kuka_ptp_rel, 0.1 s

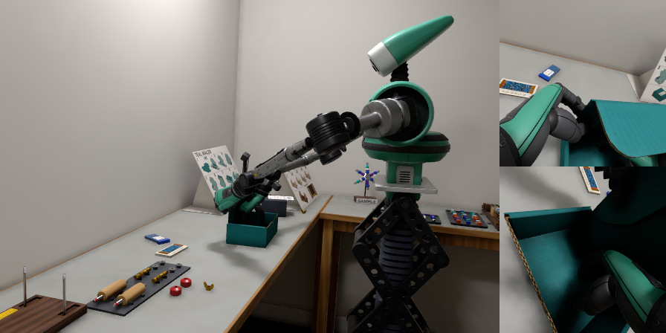R joints 54 16 -79 76 41 -61 32, 481 21 823, -18 -15 -97, 83 50 -23, 42, tips 15 18 124, 24 74 125, 6 76 125, -10 40 66, -21 39 60. L joints 78 53 -108 89 92 -8 61, 549 126 930, 1 -79 -61, -97 -15 17, 3, tips 15 -34 123, 23 -49 125, 6 -53 125, -10 -43 56, -22 -42 51. Torso joints 354. Base. Camera 128 1681 1292, 22 -97 -14, -97 -23 5

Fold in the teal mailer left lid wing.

R: PTP_REL {A1 0.27, A2 -0.04, A3 0.17, A4 0.43, A5 0.10, A6 -0.60, A7 0.13}
R: GRIP(53.6)
L: PTP_REL {A1 0.25, A2 0.81, A3 -0.16, A4 0.32, A5 -0.23, A6 -0.38, A7 0.24}
L: GRIP(4.5)
L: SET_thumb({thumb_x 0.2, thumb_y 1.0, thumb_z 1.3})
L: SET_index({index_x 0.4, index_y -1.2, index_z 0.1})
